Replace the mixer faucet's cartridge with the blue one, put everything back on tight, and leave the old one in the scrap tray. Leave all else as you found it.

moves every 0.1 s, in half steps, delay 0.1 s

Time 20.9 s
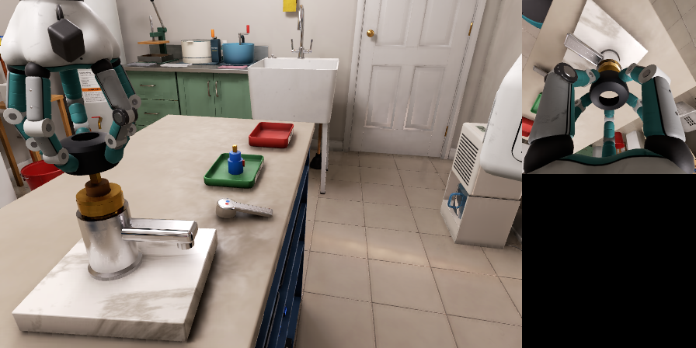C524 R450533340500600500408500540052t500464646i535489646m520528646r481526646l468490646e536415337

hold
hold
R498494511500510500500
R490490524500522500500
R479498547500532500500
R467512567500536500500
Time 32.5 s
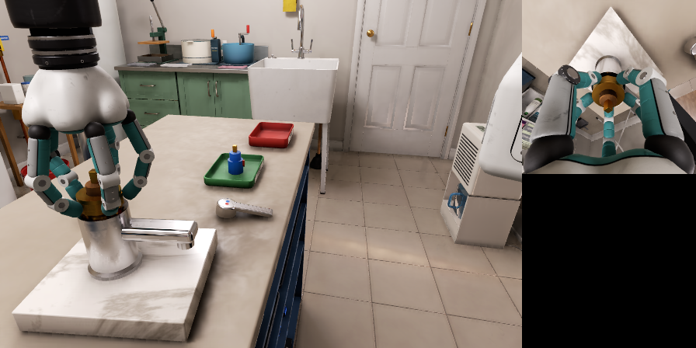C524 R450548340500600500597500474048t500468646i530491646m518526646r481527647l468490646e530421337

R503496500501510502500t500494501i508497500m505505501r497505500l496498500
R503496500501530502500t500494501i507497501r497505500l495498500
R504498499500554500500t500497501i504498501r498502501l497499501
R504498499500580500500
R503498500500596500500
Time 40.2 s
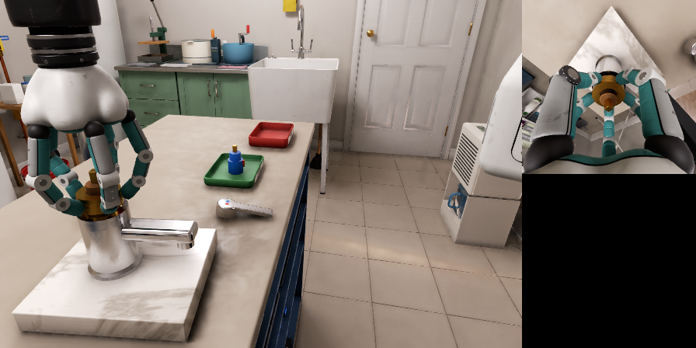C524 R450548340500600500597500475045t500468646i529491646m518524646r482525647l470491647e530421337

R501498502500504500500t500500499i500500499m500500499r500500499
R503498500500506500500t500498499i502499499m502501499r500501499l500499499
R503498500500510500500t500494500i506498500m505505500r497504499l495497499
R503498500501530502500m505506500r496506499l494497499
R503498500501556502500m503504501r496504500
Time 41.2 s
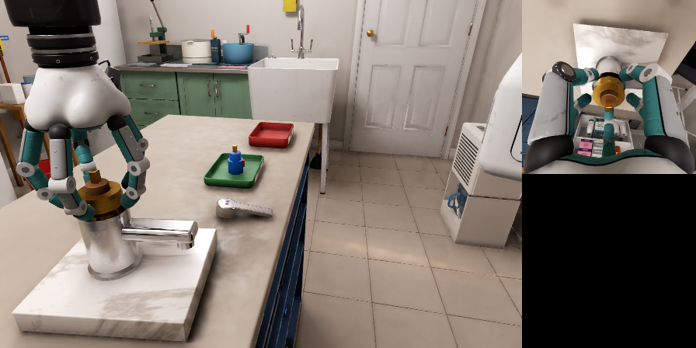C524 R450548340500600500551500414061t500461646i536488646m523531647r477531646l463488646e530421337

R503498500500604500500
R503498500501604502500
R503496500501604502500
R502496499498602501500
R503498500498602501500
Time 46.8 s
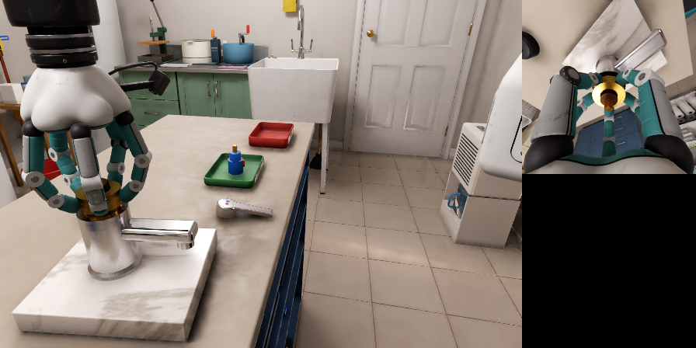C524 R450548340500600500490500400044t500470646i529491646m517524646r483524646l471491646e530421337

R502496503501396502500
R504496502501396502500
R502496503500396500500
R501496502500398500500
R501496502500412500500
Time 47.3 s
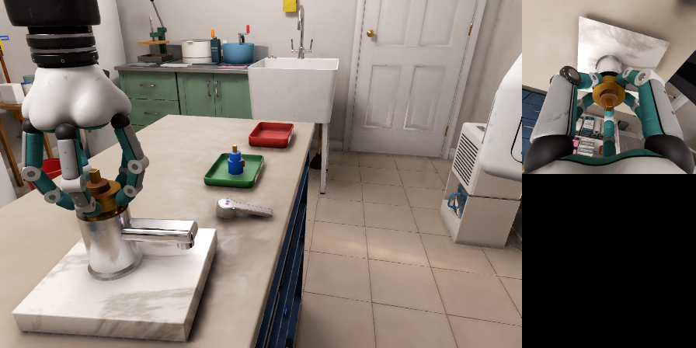C524 R450548340500600500576500436044t500470646i528491646m517524646r482524646l471491646e530421337

R503496500500428500500
R503496500501458502500t500526486i464510477m480469477r521470478
R502496503501484502500
hold
hold
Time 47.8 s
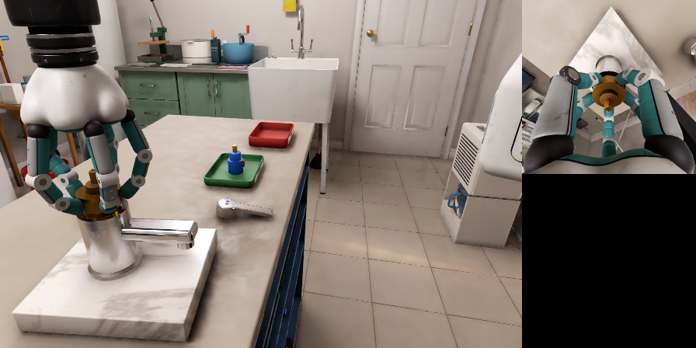C524 R450547340500600500597500474044t500470646i528491646m517524646r482524646l471491646e530421337

R501496502500502500500t500521490i470508483m483474483r517475484l529509484
Rt500508497i488503495m493489495r507490495l512504495
Rt500499500i500500501m499500500r500500501l500500501
Ri501500500m500501500r499500500l500499500
Rt500499500r500500499l500499500
Ri500500499m500500499r500500499l500500499
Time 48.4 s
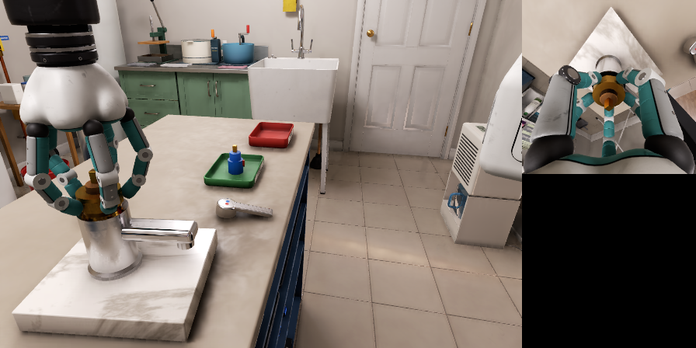C524 R450547340500600500597500474048t500468646i530491647m518526647r481526647l469491647e530421337

R503498500500504500500t500498499i502499499m501501499r499501499l499499499
R503496500500510500500t500494499i507497499m505505499r497504499l495498499
R503496500498532501500t500494500m505505500r496505500l494497500
R503498500498556501500t500496501i505498500r497504500l496498500
R504498499500580500500m501501501
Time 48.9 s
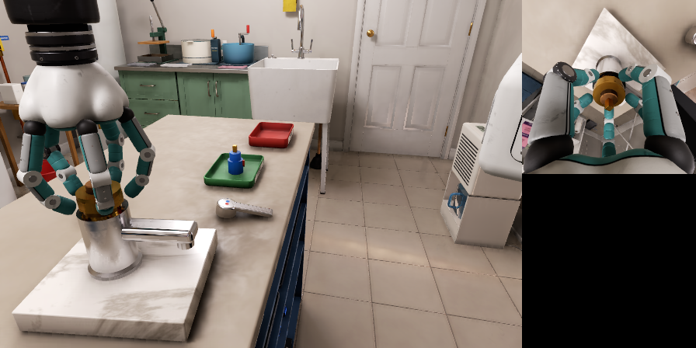C524 R450547340500600500591500458059t500462646i536488646m522531646r478530646l464489646e530421337

R504498499500594500500
R503498500500602500500
R503498500500604500500r500499500
R503498500500604500500
R503498500500604500500
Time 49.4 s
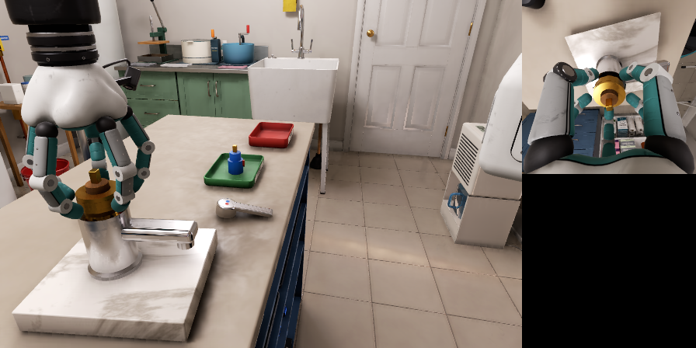C524 R450547340500600500533500406061t500462647i537488646m523531647r477532646l463488646e530421337

R503498500500604500500
R503498500500602500500
R503498500500602500500
R503498500500604500500
R503498500500604500500
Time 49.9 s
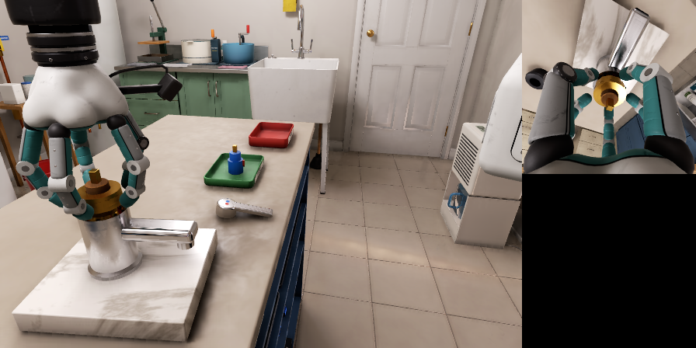C524 R450547340500600500433500425060t500462647i537488646m523531647r477531646l463488646e530421337

R503496500500604500500
R503496500500604500500
R503498500500604500500
R503498500500604500500
R503498500500604500500
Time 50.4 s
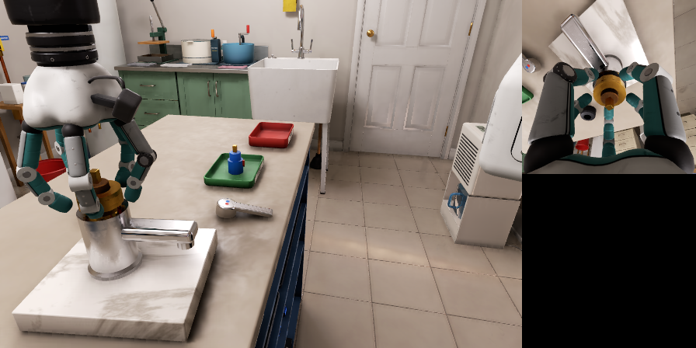C524 R450547340500600500401500513060t500462647i537488646m523531647r477531646l463488646e530421337

R503498500500604500500
R504498499501602502500
R503496500501602502500
R503496500498604501500
R503498500498604501500
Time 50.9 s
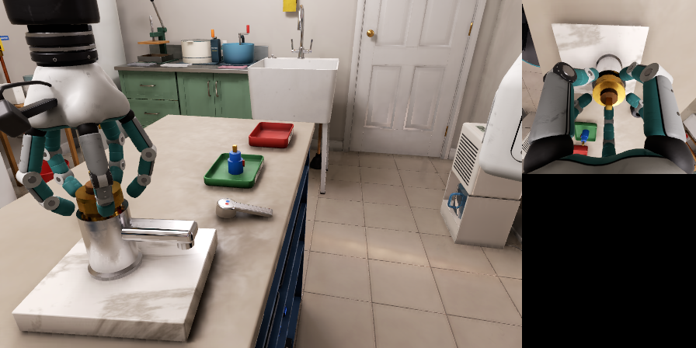C524 R450547340500600500454500589060t500462647i537488646m523531647r477531646l463488646e530421337

R503498500500604500500
R503498500500602500500
R503498500500590500500
R503498500500572500500
R503498500501542502500
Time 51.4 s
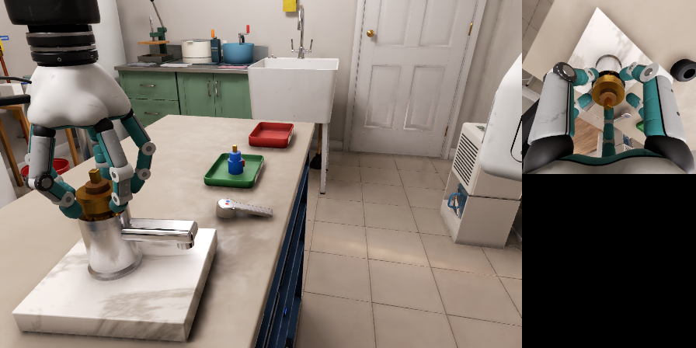C524 R450547340500600500541500591060t500462647i537488646m523531647r477531646l463488646e530421337

hold
R503496498500502500500
hold
R503498500
hold
hold
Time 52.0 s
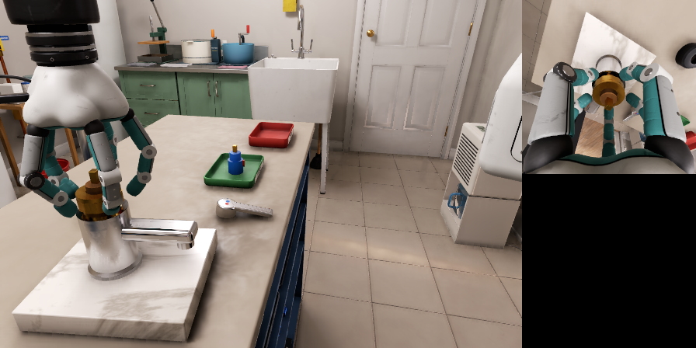C524 R450547340500600500552500585060t500462647i537488646m523531647r477531646l463488646e530421337

R503498500
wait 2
Rt500503500i498501501m498497500r502499501l502501501
R503498500500498500500t500505500i496501501m497495500r503497501l504501501
Rt500505500i496501500m496495500l504501500
Rt500505500i494502500m496495500r503495500l506502500
R503498500t500505500i494502500m496495500r504495500l506502500
Rt500501500i495502500m496495500r504495500l505502500
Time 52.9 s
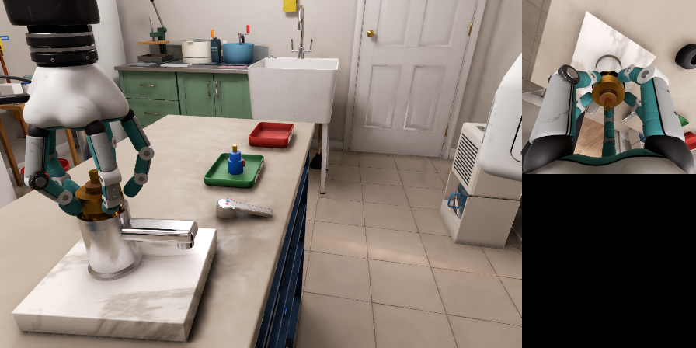C524 R450547340500600500551500586049t500467647i532489647m519526647r480527647l468490647e530421337

R503498500500498500500i494502499m499499499r501499499l501500499
R503498500500490500500t500507497i492503496m494492495r505492496l509503496
R503500500500468500500t500518492i479507489m486481488r514481489l523508489
R503498500500444500500t500526487i468510480m480471479r521472480l534512480
R503496500498422501500t500528485i465511478m478469477r523470477l537513477
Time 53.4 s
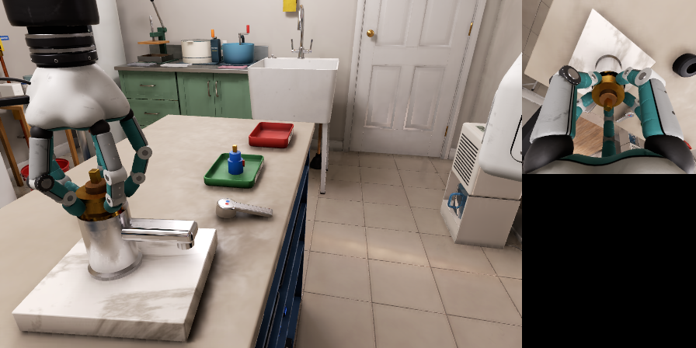C524 R450548340501600500537500593045t500469646i529491646m517524646r482524647l470490647e530421337

R503496500498406501500l536512477
R503494500501398502500r521470478l535511478
R503494500501396502500
R503494500500396500500
R504494502500396500500
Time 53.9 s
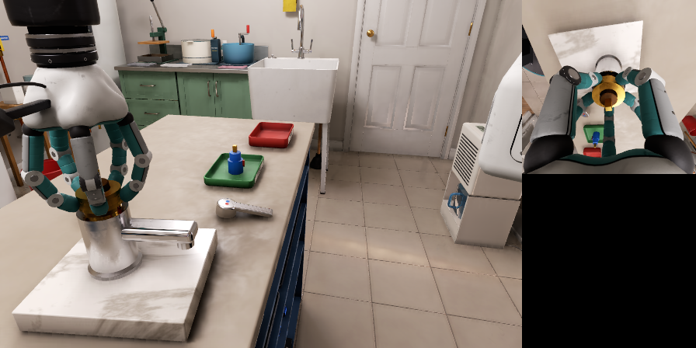C524 R450547340500600500450500587044t500469646i528491646m517524646r483524646l471490646e530421337

R504494502500396500500
R504494502500396500500
R504494502500396500500
R504494502500396500500
R504492502500396500500
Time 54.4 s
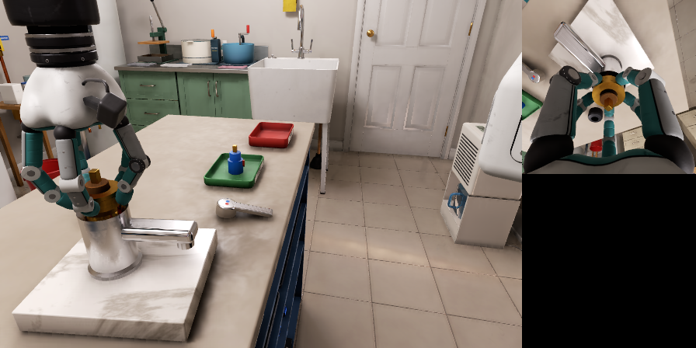C524 R450547340500600500400500508044t500469646i528491646m517524646r483524646l471490646e530421337

R502492503500396500500
R502492503500396500500
R502492503500396500500
R502492503500396500500
R502492503500396500500
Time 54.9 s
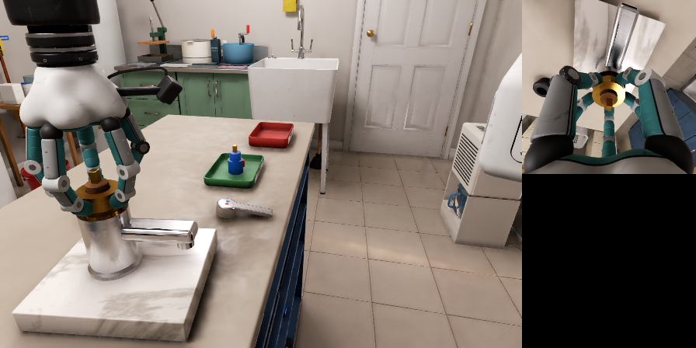C524 R450547340500600500437500422044t500470646i528491646m517524646r483524646l471491646e530421337

R502492503501396502500
R502492503501396502500
R502490503500396500500
R501490502500396500500
R501490502500396500500
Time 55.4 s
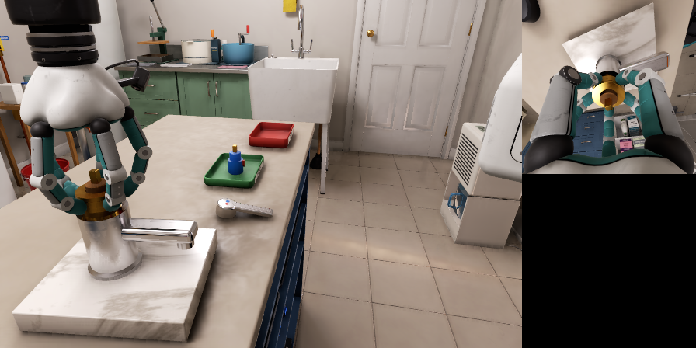C524 R450547340500600500528500404044t500470646i528491646m517524646r483525646l471491646e530421337

R501496502501396502500
R501498502501398502500
R503498500500412500500
R503498500500428500500
R503498500500458500500
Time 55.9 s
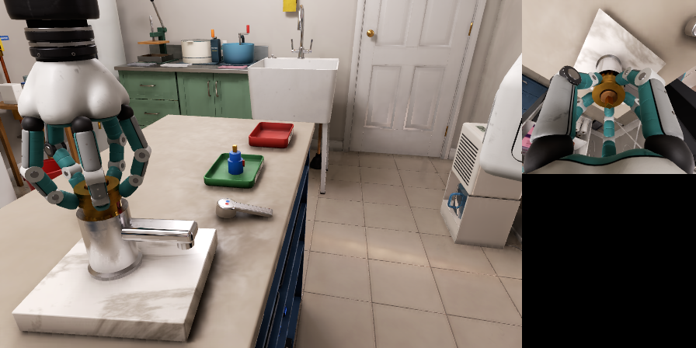C524 R450546340500600500592500462044t500470646i528491646m517524646r483525646l471491646e531420337

R503498500500484500500
hold
hold
R503490500
R503480500
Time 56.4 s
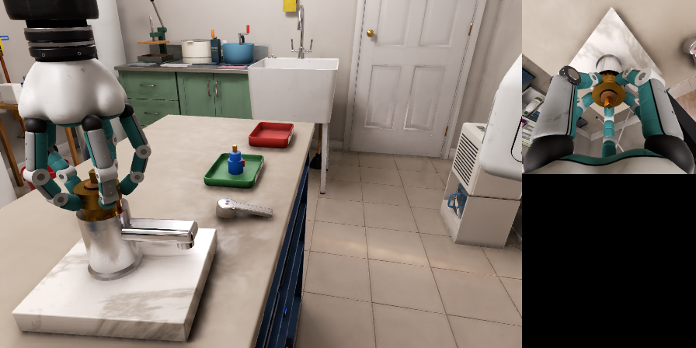C524 R450546340500600500597500474044t500470646i528491646m517524646r483524646l471491646e530420337

R503466500
R503456500
R503454500
R503462500
R503478500
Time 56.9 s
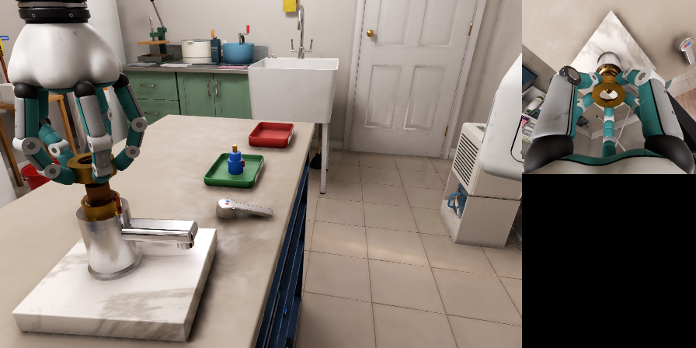C524 R450537340500600500597500474044t500470646i528491646m517524646r483524646l471491646e534417337

R503490500
hold
Rt500526486i466510478
R504496502501502502500
R504492512501512502500
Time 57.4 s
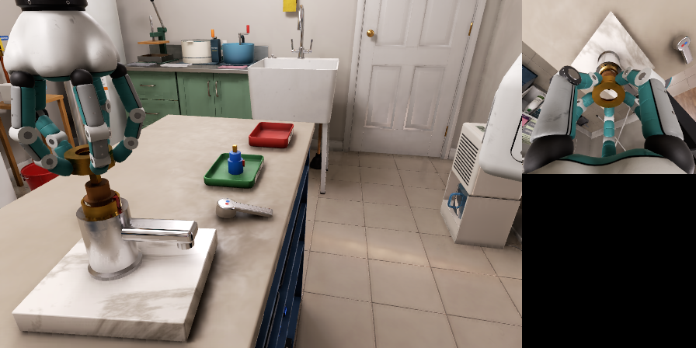C524 R450535340500600500597500474044t500470646i528491646m517524646r483524646l471491646e535416337

R505488528500522500500
R506498557500530500500
R507514583500536500500
R509532596500538500500
R510544598500536500500
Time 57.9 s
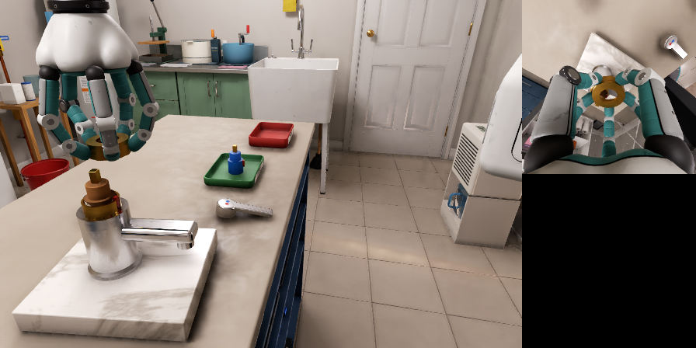C524 R451537354500600500587500451044t500470646i528491646m517524646r483524646l471491646e535416342

R511556592500536500500
R509566586501538502500
R507576576501538502500
R506586564501538502500
R507594549500536500500
